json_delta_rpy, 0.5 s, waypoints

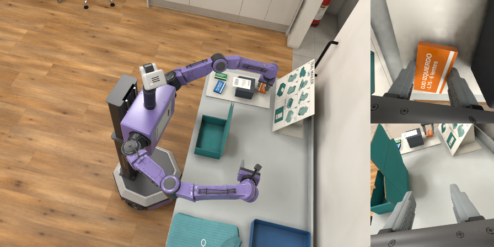R 631 -108 261, -6 86 -51, 100 7 0, 60. L 587 600 39, 0 21 -98, -100 2 0, 54. Base. Camera 485 -834 1630, -14 51 -85, 93 37 7

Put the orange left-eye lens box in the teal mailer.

{"right": {"position": {"x": -0.4, "y": -0.2, "z": 0.2}}, "left": {"position": {"x": -7.7, "y": -10.6, "z": 76.8}, "rotation": {"roll": -0.1, "pitch": 0.1, "yaw": -1.5}, "grip": 0.55}, "base": {"forward": -0.1, "left": 0.0, "turn_left": 0.0}}
